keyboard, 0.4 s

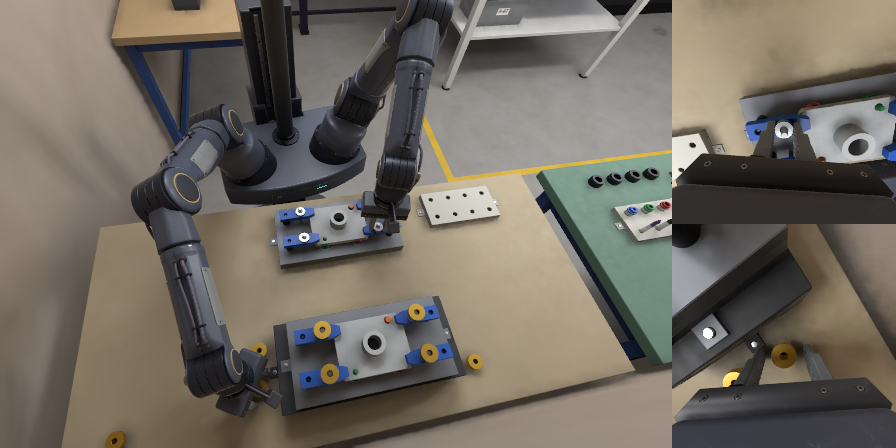R -123 814 45, 19 98 -6, -32 0 -95, 54. L 155 747 427, 0 100 0, -100 0 7, 24. Base. Camera 833, 5 87 50, 100 -6 0

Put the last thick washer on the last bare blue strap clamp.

R> x40 L> f1 z13
